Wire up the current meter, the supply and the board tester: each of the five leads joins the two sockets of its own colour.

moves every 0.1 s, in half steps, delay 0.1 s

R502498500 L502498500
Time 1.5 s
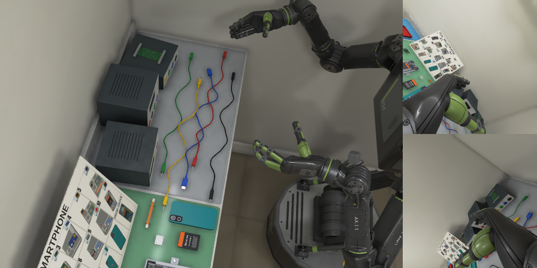C557 R559753512446493416419532549096t515488623i521606624m504606625r487607622l472604602e653809540 L568738404452500588587488547096t515512623i521394624m504394625r487393622l472396602e636796334

R502492500 L502492500
R502480500e500482500 L502480500e500482500
R502468500e502468500 L502468500e502470500
R504466502e504468498 L504466500e504468502
R504482500e502482498 L504480502e502482502
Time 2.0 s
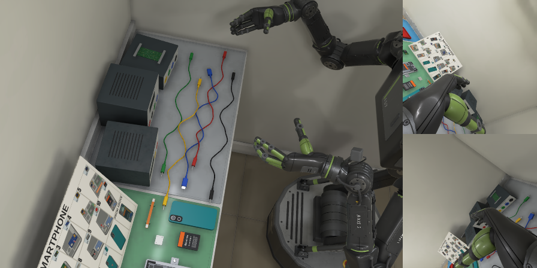C557 R559748512446493416419532549096t515488623i521606624m504606625r487607622l472604602e653803540 L568732404452500588587487547096t515512623i521394624m504394625r487393622l472396602e635791334

hold
R502498500
hold
hold
hold
B502502497
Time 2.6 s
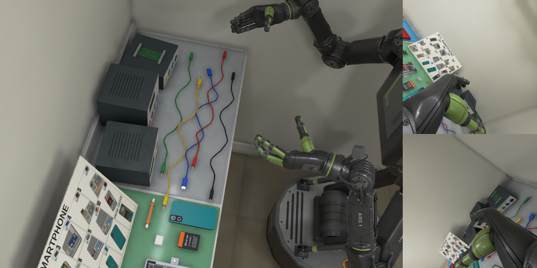C557 R559747512446493416419532549096t515488623i521606624m504606625r487607622l472604602e653803540 L568731405452500588587487547096t515512623i521394624m504394625r487393622l472396602e635790335

B508507489
B515514479
B523522468
B531528459
B538533451
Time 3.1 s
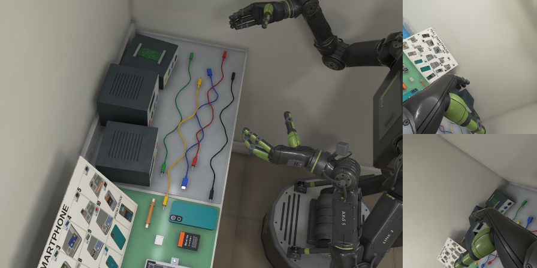C557 R556747517439493421424532556096t515488623i521606624m504606625r487607622l472604602e651803536 L555731409461500592591488539096t515512623i521394624m504394625r487393622l472396602e615790333

B542537444
B546540438
B549542434
B551543432
B551543432
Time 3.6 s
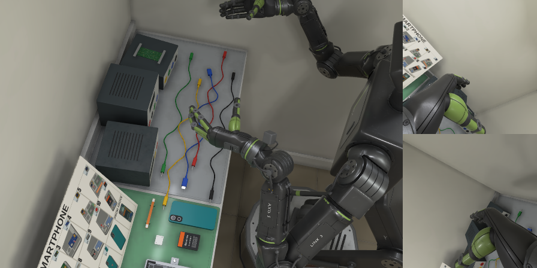C557 R547747530422493438439532573096t515488623i521606624m504606625r487607622l472604602e645803526 L520731425484500599598488516096t515512623i521394624m504394625r487393622l472396602e561790337

B550542434
B548540437
B544538442
B539534448
B533529456
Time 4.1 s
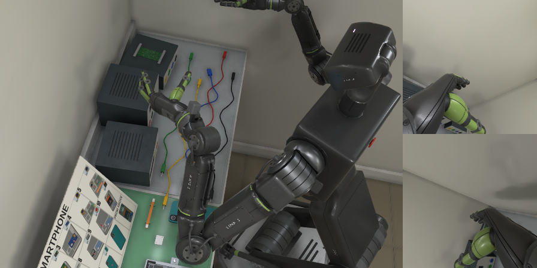C557 R541747545410494457458532585096t515488623i521606624m504606625r487607622l472604602e636803518 L491732449507500600599487493096t515512623i521394624m504394625r487393622l472396602e512790354

B526523465
B518517474
B510510484
hold
hold
